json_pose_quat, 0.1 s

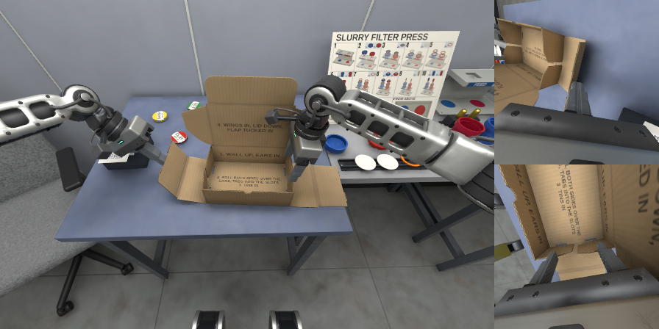R 455 -115 85, 0 14 -99, 100 0 0, 75. L 468 227 89, -2 -56 -83, 4 83 -56, 0. Base. Head 0 52. Camera 113 0 518, 62 0 -79, 0 -100 0
{"right": {"position": [0.455, -0.115, 0.085], "rotation": [0.051, -0.704, -0.706, -0.049], "gripper": 0.075}, "left": {"position": [0.468, 0.227, 0.089], "rotation": [0.005, -0.021, -0.956, 0.292], "gripper": 0.000}, "base": [0.000, 0.000, 0.000], "head": [0.001, 0.906]}

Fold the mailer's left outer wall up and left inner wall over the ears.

{"right": {"position": [0.451, -0.116, 0.069], "rotation": [0.064, -0.704, -0.707, -0.035]}, "left": {"position": [0.469, 0.222, 0.077], "rotation": [0.006, -0.020, -0.956, 0.292]}, "head": [-0.001, 0.903]}
